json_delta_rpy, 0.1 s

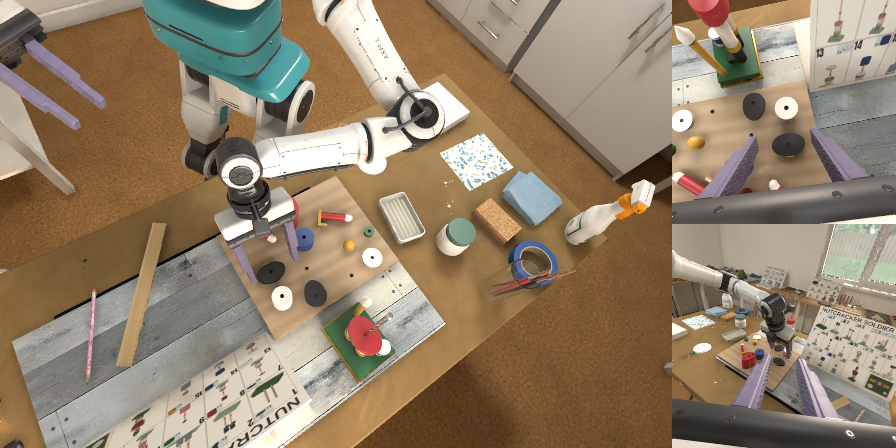R 427 44 336, 6 91 -40, 100 -6 0, 40. L 444 371 93, 19 30 -94, 83 -55 0, 84. Base. Camera 635 518 801, -43 -9 -90, -43 90 11

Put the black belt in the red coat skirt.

{"left": {"position": {"x": 0.1, "y": -1.2, "z": -4.7}, "rotation": {"roll": -0.1, "pitch": 0.0, "yaw": 0.4}}}
